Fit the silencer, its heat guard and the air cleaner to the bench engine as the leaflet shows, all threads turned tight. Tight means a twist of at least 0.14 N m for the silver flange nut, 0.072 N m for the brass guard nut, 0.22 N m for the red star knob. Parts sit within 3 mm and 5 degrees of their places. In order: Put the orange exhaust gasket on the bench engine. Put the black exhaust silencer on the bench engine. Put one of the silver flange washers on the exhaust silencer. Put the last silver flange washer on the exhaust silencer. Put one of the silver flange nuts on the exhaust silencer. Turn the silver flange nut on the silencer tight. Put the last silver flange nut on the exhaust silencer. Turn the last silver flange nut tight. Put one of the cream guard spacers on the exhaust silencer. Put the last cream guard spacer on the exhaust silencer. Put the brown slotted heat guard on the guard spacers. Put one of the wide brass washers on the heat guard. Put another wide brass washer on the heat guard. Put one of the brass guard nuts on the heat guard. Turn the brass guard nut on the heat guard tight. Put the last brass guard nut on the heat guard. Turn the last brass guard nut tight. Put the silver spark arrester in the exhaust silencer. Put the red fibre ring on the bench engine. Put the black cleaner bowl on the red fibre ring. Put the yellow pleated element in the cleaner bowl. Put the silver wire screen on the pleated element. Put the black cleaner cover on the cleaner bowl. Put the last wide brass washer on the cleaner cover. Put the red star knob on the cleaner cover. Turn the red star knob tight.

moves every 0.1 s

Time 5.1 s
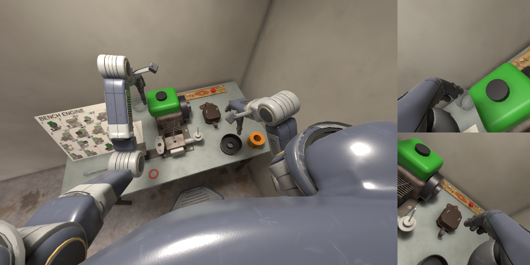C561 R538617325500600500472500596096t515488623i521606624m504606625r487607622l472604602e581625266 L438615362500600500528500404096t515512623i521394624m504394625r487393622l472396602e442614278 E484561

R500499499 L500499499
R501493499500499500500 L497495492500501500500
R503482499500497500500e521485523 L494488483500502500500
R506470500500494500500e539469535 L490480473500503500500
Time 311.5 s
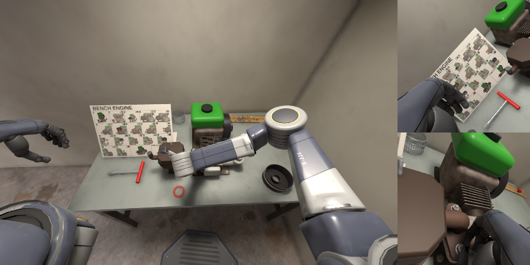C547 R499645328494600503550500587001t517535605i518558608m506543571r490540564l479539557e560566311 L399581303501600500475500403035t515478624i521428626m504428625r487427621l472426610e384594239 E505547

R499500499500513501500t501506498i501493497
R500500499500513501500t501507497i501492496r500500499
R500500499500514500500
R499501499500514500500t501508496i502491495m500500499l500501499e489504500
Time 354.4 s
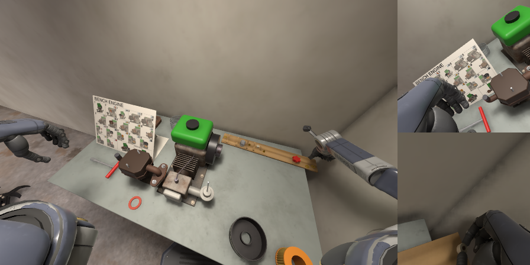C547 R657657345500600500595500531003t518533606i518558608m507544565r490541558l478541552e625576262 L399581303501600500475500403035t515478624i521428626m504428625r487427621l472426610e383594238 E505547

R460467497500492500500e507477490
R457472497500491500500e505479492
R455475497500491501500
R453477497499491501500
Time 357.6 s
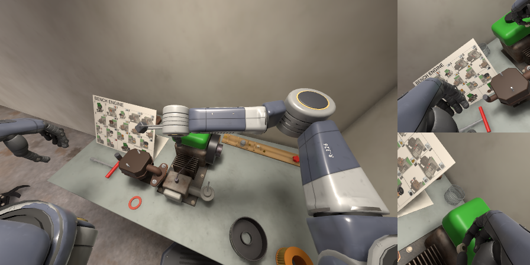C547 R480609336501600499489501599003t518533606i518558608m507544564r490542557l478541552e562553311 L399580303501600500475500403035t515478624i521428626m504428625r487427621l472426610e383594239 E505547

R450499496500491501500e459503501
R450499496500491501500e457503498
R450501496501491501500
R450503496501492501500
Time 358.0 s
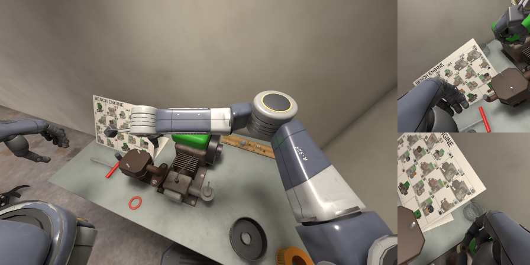C547 R460610335500600499477501597003t518533606i518558608m507544564r490542557l478541552e543555310 L399581303501600500475500403035t515478624i521428626m504428625r487427621l472426610e384594239 E505547

R452506496500493501500
R457509497500493500500e461507488
R469512498501495500500
R482514498501497501500
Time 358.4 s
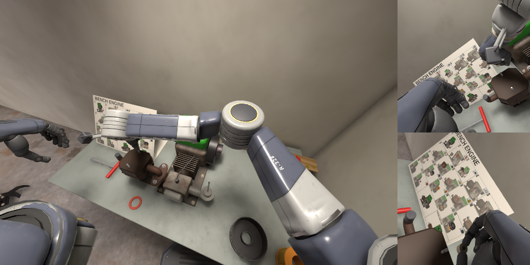C547 R438614334501600499466501594003t518533606i518558608m507544564r490542557l478541552e527559305 L400581303501600500475500403035t515478624i521428626m504428625r487427621l472426610e384594239 E505547

R493509499
hold
hold
hold
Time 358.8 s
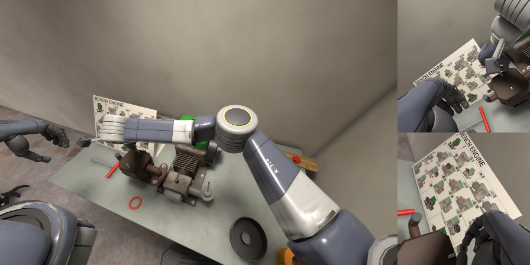C547 R436617334500600499465500594003t518533606i518558608m507544564r490542557l478541552e525560304 L400581303501600500475500403035t515478624i521428626m504428625r487427621l472426610e384594239 E505547

hold
hold
hold
R502500498t499502500i501494497r500501500
hold
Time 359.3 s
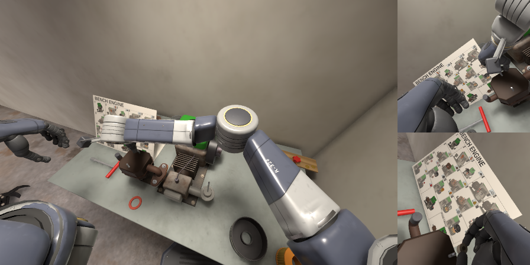C547 R436617333500600500465500594004t517533607i518558608m507544564r490542557l478541552e525560305 L400581303501600500475500403035t515478624i521428626m504428625r487427621l472426610e384594239 E505547

R502499499
hold
hold
R502506500
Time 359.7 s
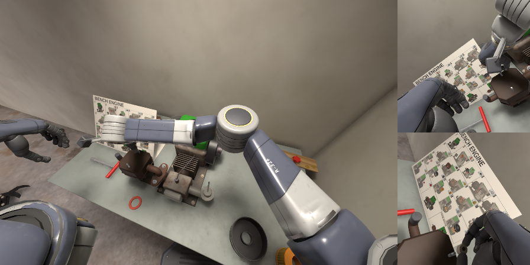C547 R436617334500600500465500594004t517532607i518558608m507544564r490542557l478541552e525560305 L400581303501600500475500403035t515478624i521428626m504428625r487427621l472426610e384594239 E505547

R504512501
R503512500501499500500
R501509499501499500500
R501505498
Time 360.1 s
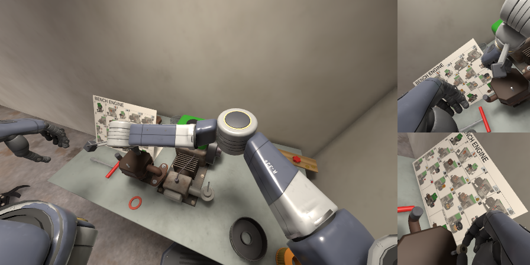C547 R437622334500600500464500593004t517532607i518558608m507544564r490542557l478541552e526563305 L400581303501600500475500403035t515478624i521428626m504428625r487427621l472426610e384594238 E505547

R501501499
Rt501503498i501495497
hold
hold
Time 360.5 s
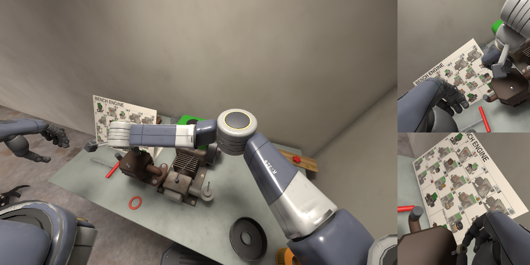C547 R437622334500600500464500593004t517532607i518558608m507544564r490542557l478541552e526563305 L400581303501600500475500403035t515478624i521428626m504428625r487427621l472426610e384594239 E505547

R501500498500501500500
R501502498
R501503498
R501503499
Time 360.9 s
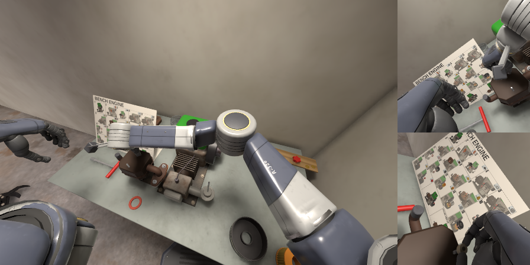C547 R437623334500600500465500594004t517533607i518558608m507544564r490542557l478541552e526564305 L400581303501600500475500403035t515478624i521428626m504428625r487427621l472426610e384594239 E505547

R501504499
R501505499
R501506499
R501508499
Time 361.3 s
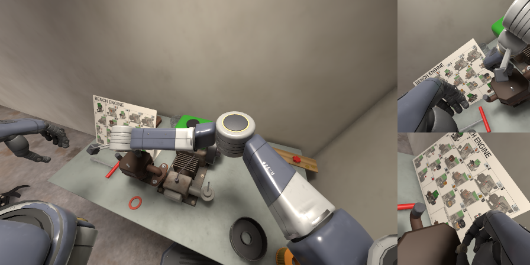C547 R437626334500600500465500594004t517533607i518558608m507544564r490542557l478541552e526565305 L400581303501600500475500403035t515478624i521428626m504428625r487427621l472426610e384594239 E505547

R501508499e498502499
R501507499t500502499i501497498e498500499
Rt500501500i500499500
Rt500499500i500501500
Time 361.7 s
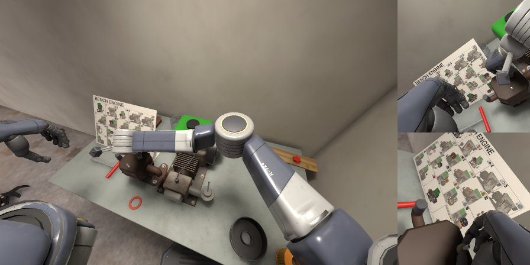C547 R437629334500600500465500594004t517533607i518559608m507544564r490542557l478541552e525566305 L400581303501600500475500403035t515478624i521428626m504428625r487427621l472426610e384594238 E505547

Rt500498500i500502500
Rt500496500i500503499
Rt500495500i500504500
Rt500497500i499505500m500500501r500500501l500500501
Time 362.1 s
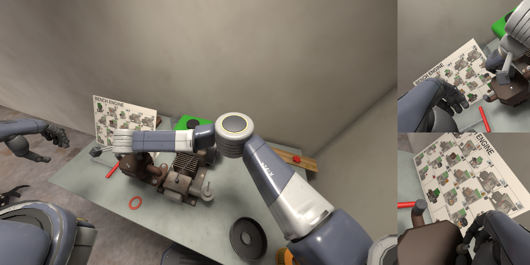C547 R437629334500600500465500594011t517528607i518563608m507544564r490542557l478541552e525566305 L400581303501600500475500403035t515478624i521428626m504428625r487427621l472426610e384594239 E505547

Rt500500499i499503500m500499505r500498503
Rm500499507r500497504l501497503
Rm500500506r500497504l501498504
Rm500500505r500498503l500499502
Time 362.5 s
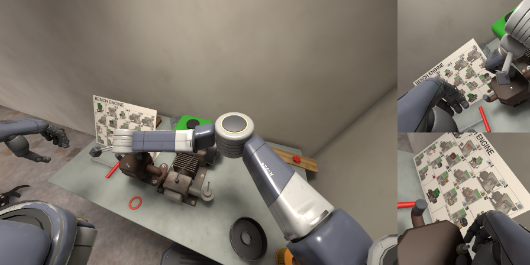C547 R437629334500600500465500594011t517528606i517565608m507543571r490539561l479539555e525566305 L400581303501600500475500403035t515478624i521428626m504428625r487427621l472426610e384594239 E505547

Rr500500502l500500502
Rr500500502l500500502
R501497499
R501485499
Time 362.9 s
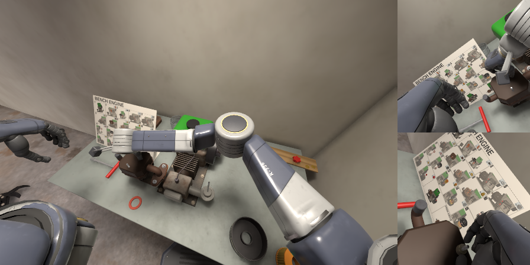C547 R437628334500600500465500594011t517529606i517565608m507543574r490539564l478539558e525566305 L400581303501600500475500403035t515478624i521428626m504428625r487427621l472426610e384594239 E505547

R503472499500501500500t500498500i500503500r500501501l500500502
R511462501500502500500r500501501
R520457503500503500500r500501501l501500501e518478506
R532462506500503500500r500501501e527477508
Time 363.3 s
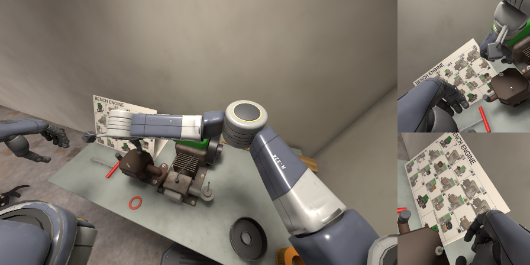C547 R442613335500600500468500595014t517527606i517568608m507543574r490540565l478539559e530558306 L400581303501600500475500403035t515478624i521428626m504428625r487427621l472426610e384594239 E505547

R541472509500503500500e534482509
R547481511500504500500
R550487511500505500500
R551494510499505500500e543497505
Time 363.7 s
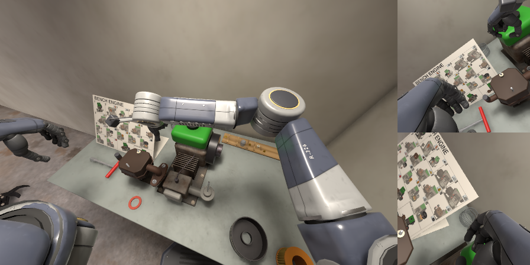C547 R464603341500600501475499597014t517527606i517568608m507543574r490540566l479539559e548552310 L400580303501600500475500403035t515478624i521428626m504428625r487427621l472426610e383593239 E505547

R550498511499504500500e542497502
R551502511500505499500e544497498
R551504511500505499500e541501496
R550505511500505500500e541504494
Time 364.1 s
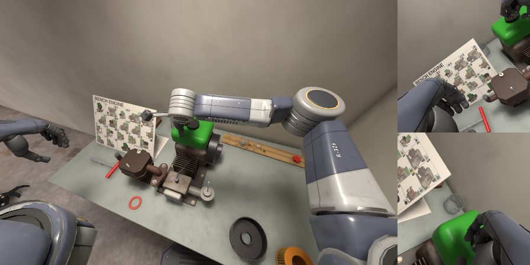C547 R486605346500600500482500598014t517527606i517568608m507543574r490540566l479539559e568552310 L399581303501600500475500403035t515478624i521428626m504428625r487427621l472426610e384594238 E505547

R550507511500505500500e542503491
R551509511500506500500e539504489
R550510511500506500500e537505487
R549512511500505500500e536506485
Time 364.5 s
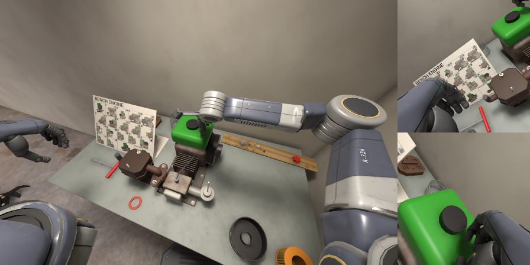C547 R508609351500600500490500600014t517527606i517568608m507543574r490540566l479539559e586554305 L399581303501600500475500403035t515478624i521428626m504428625r487427621l472426610e383594238 E505547

R549513511500505499500e533506484
R549513511500506500500e531509483
R549515510500506500500e531510481
R549516510500506500500e527510481
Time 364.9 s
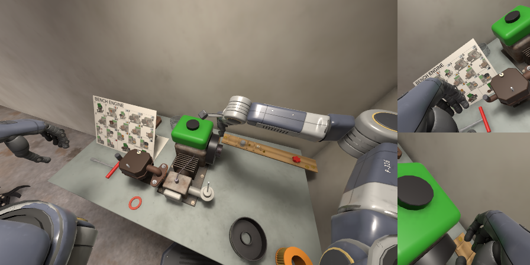C547 R530616357500600500499500600014t517527606i517568608m507543574r490540566l479539559e600558297 L399581303501600500475500403035t515478624i521428626m504428625r487427621l472426610e384594238 E505547

R548517511500505500500e524510481
R548518511500505500500e523509480
R547519510500506500500e520510481
R546520510500506500500e516511483
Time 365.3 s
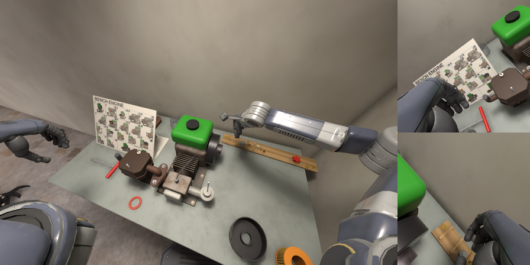C547 R550624362500600500507500600014t517527606i517568608m507543574r490540566l479539559e610562288 L399581303501600500475500403035t515478624i521428626m504428625r487427621l472426610e383594238 E505547

R546521510500505500500e514510484 L501499499
R545523510501505500500
R545524510501505500500
R544526509500505499500e507514489
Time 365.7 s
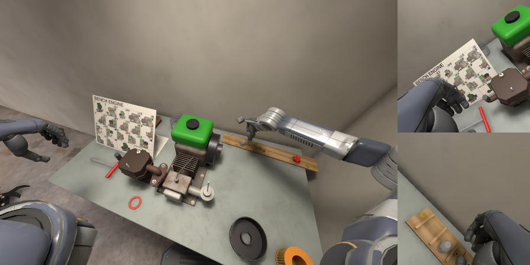C547 R571635367500600500515500599014t517527606i517568608m507543574r490540566l479539559e616567281 L399580303501600500475500403035t515478624i521428626m504428625r487427621l472426610e383594239 E505547

R542527509500505499500e504513492
R540530509500504500500e503514493
R539533509501504500500
R534535507501504500500
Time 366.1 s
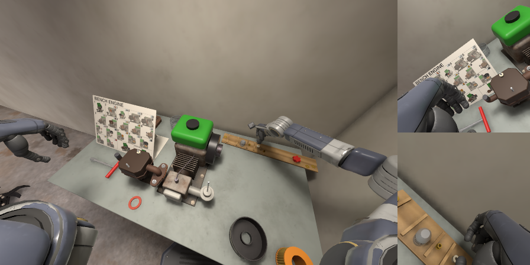C547 R586647371500600500521500598014t517527606i517568608m507543574r490540566l479539559e618574278 L399581303501600500475500403035t515478624i521428626m504428625r487427621l472426610e383594239 E505547

R528536505500503500500
R518533503500503500500e493517503
R509526501e493513505
R503514500
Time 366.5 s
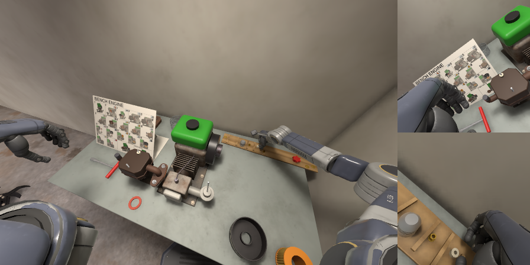C547 R595663372500600499525501597014t517527606i517568608m507543574r490540566l479539559e615582278 L399581303501600500475500403035t515478624i521428626m504428625r487427621l472426610e383594238 E505547

hold
hold
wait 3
R500499500
R499499500
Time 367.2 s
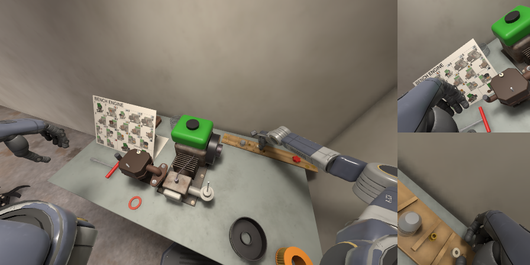C547 R595663373500600500525500597014t517527606i517568608m507543574r490540566l479539559e615583278 L399581303501600500475500403035t515478624i521428626m504428625r487427621l472426610e383594238 E505547

hold
hold
hold
R502506498501505500500
R503511498501509500500
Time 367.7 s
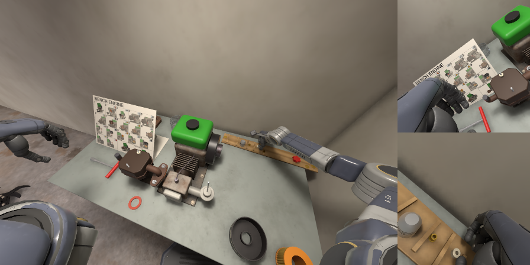C547 R595664373500600500528500596014t517527606i517568608m507543574r490540566l479539559e615584278 L399581303501600500475500403035t515478624i521428626m504428625r487427621l472426610e383594239 E505547

R502512498500506500500
R501512499500503500500
R500509499
R500506499
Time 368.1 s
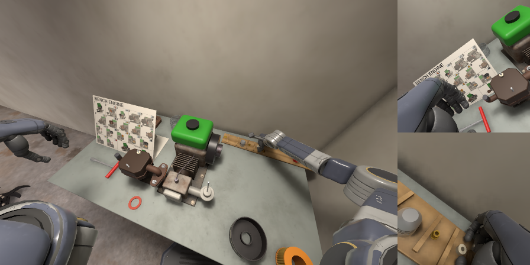C547 R595669372500600501534500594014t517527606i517568608m507543574r490540566l479539559e613587279 L399581303501600500475500403035t515478624i521428626m504428625r487427621l472426610e383594238 E505547

R500503499
hold
hold
Rt500504500i500496500
Rt500505500i500495500
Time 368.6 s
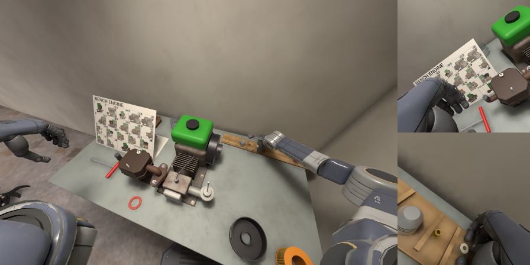C547 R595670372500600501534500594014t517527606i517568608m507543574r490540566l479539559e613588279 L399581303501600500475500403035t515478624i521428626m504428625r487427621l472426610e383594238 E505547

Ri500495500
Ri501495500
Ri501495500
Rt500501500i501495500
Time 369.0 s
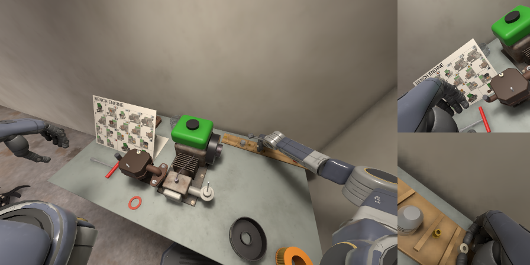C547 R595670372500600501534500594005t517532606i518561608m507543574r490540566l479539559e613588279 L399581303501600500475500403035t515478624i521428626m504428625r487427621l472426610e383594238 E505547

Rt500502500i500496500
Rt500500499i500499499
Rt500502499i500497498m500500498r500500498l500500498
Rt501503498m500500497r500500497
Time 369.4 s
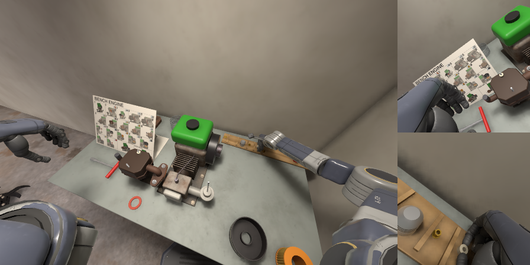C547 R595670372500600501534500594005t517532606i518559608m507543574r490540566l479539559e613588279 L399581303501600500475500403035t515478624i521428626m504428625r487427621l472426610e383594239 E505547

Rt501504499i501496499m500500497l500500497
Ri501495498m500500497r500500497
Rt500503499m500500497r500500497l501500498
Rm500500497l501501498
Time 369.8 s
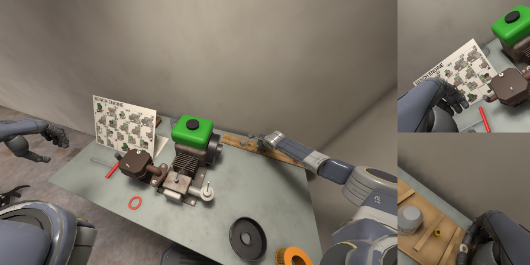C547 R595670372500600501534500594003t518533606i518558608m507543569r490540562l479539556e613588279 L399581303501600500475500403035t515478624i521428626m504428625r487427621l472426610e383594238 E505547

Rm500500497r500500497l500501498
R500499499
R500492499m500501498r500501498l500500498
R500482499e505487500
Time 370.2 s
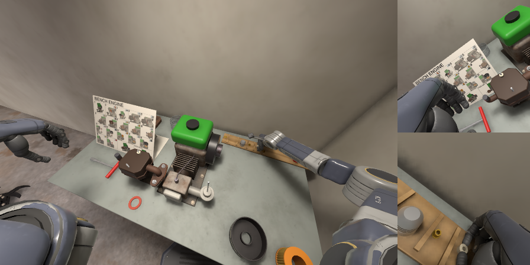C547 R595669372500600501534500594003t518533606i518559608m507544566r490540559l479540554e613587278 L399581303501600500475500403035t515478624i521428626m504428625r487427621l472426610e383594238 E505547

R498471498500499500500
R494463497500498500500m500500499r500501499l500501499
R488457495500497500500e508477499
R480455492499497500500e507475499
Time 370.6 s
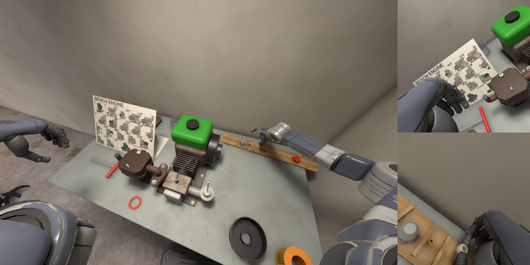C547 R592653371500600501531499595003t518533606i518559608m507544565r490542558l478541552e617578277 L399581303501600500475500403035t515478624i521428626m504428625r487427621l472426610e383594238 E505547

R473457490499497500500e504477501
R468461489500497500500e502480502
R464465487500496500500e499482505
R461469486500496500500e497483507
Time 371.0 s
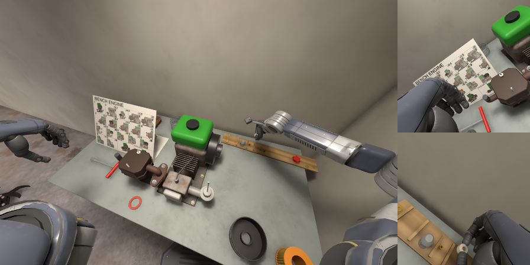C547 R579636367500600501526499597003t518533606i518559608m507544565r490542558l478541552e618569278 L399581303501600500475500403035t515478624i521428626m504428625r487427621l472426610e383594239 E505547

R458473485500496500500e493484512
R456476484499496500500
R455478484499495500500
R455480484500495500500e485490518
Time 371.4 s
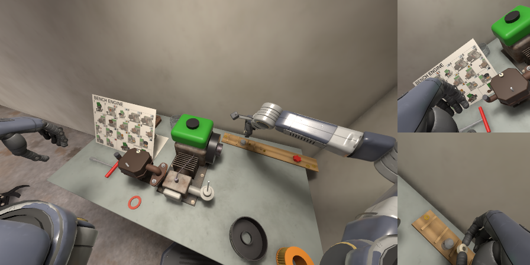C547 R559623360501600500520500598003t518533606i518559608m507544565r490542558l478541552e615562283 L399579303501600500475500403035t515478624i521428626m504428625r487427621l472426610e383593239 E505547

R454484484500496501500e483489519
R454485484500496501500
R453487483499495500500
R453487483499495500500
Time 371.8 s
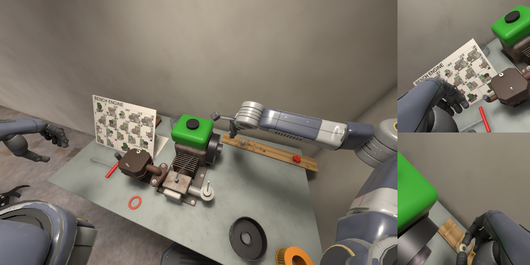C547 R538617353500600500513500599003t518533606i518559608m507544565r490542558l478541552e606559292 L399580303501600500475500403035t515478624i521428626m504428625r487427621l472426610e383593239 E505547

R452489483500495500500e473494522
R453490483500495500500e468492522
R453491482500495500500e465494521
R452493482500495501500e464496519
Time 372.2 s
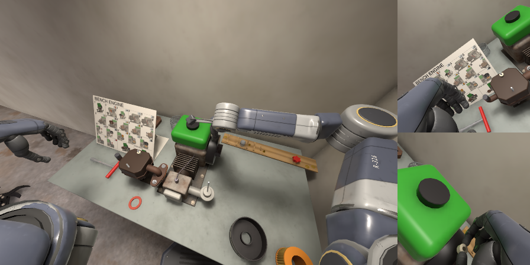C547 R517614346501600500505500600003t518533606i518559608m507544565r490542558l478541552e592557302 L399581303501600500475500403035t515478624i521428626m504428625r487427621l472426610e383594238 E505547

R452493483500495501500
R452494483500496500500
R452495482500496500500e456500514
R452496482500495500500e456497510
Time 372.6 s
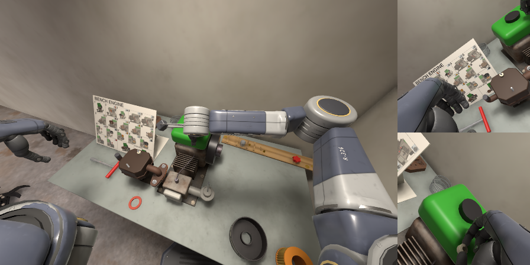C547 R495611338500600500499500600003t518533606i518559608m507544565r490542558l478541552e574556309 L399581303501600500475500403035t515478624i521428626m504428625r487427621l472426610e384594238 E505547

R453497483500495500500e455497507
R453497483500496501500e456502505
R452498483500496501500e455503502
R452500482500496500500t499502499r499501499e452501498
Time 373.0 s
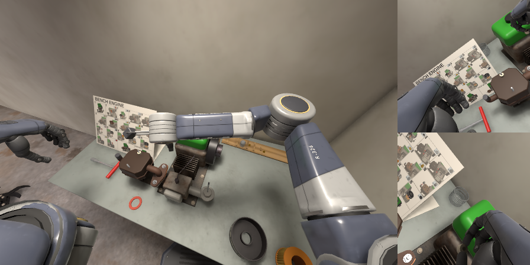C547 R476611332500600500492500600003t518533606i518559608m507544565r490542558l478541552e554557311 L399581303501600500475500403035t515478624i521428626m504428625r487427621l472426610e384594238 E505547

R452500482500496500500e454502495
R452500482500496501500e454504492
R453503482501496501500e455505489
R453504483501497500500e455504485
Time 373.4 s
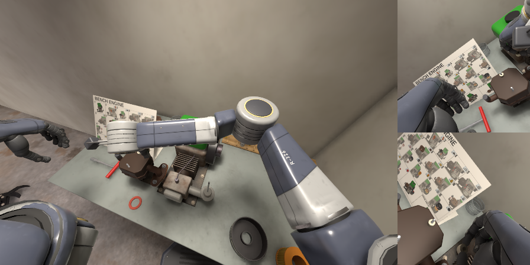C547 R451611323500600500486500599003t517533606i518559608m507544565r490542557l478541552e534557308 L400581303501600500475500403035t515478624i521428626m504428625r487427621l472426610e384594239 E505547

R455506484500497500500e455504482
R459508484500497501500
R469511487
R480511492500499501500
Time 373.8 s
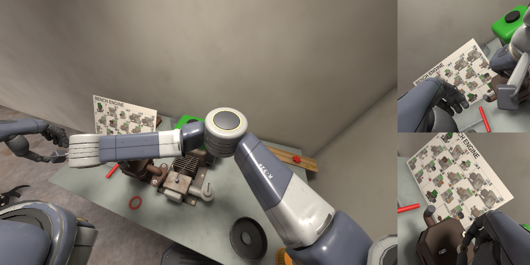C547 R433615317501600499482501598003t517533606i518559608m507544565r490542557l478541552e517560300 L400581303501600500475500403035t515478624i521428626m504428625r487427621l472426610e384594239 E505547

R490506496
hold
R501499499501500500500
hold
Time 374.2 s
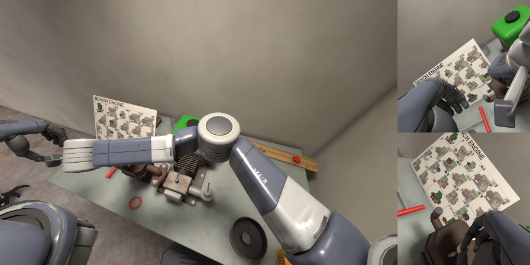C547 R430617317501600500482500598003t517533606i518559608m507544565r490542557l478541552e514561298 L400581303501600500475500403035t515478624i521428626m504428625r487427621l472426610e384594239 E505547

R502500499
R503505500501500500500
R505511501
R504512500
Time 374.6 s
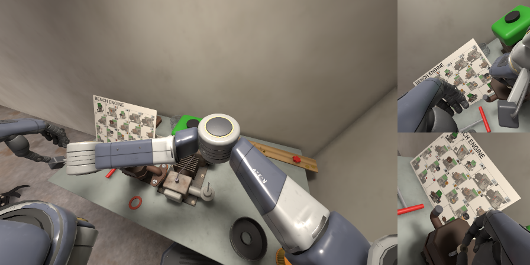C547 R431619317501600501482499598003t517533606i518559608m507544565r490542557l478541552e515563299 L400581303501600500475500403035t515478624i521428626m504428625r487427621l472426610e384594239 E505547

R502509499
R501504499
R501501499501500499500
hold
